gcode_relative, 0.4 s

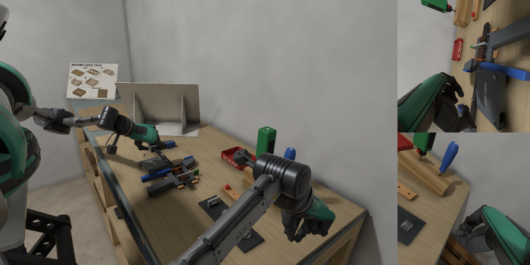R 546 -439 123, 0 1 -100, 100 0 0, 0, tips 15 41 124, 23 50 125, 6 50 125, -10 41 61, -21 40 54. L 465 141 87, 33 46 -82, -85 52 -5, 9, tips 18 -30 107, 18 -64 108, 6 -44 74, -10 -40 66, -22 -39 60. Base. Camera 188 -630 508, 50 77 -40, 84 -54 0

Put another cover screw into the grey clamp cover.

T2 G91 G1 X-8.2 Y34.9 Z-7.5 A-13.3 B9.1 C-1.9 S9.5
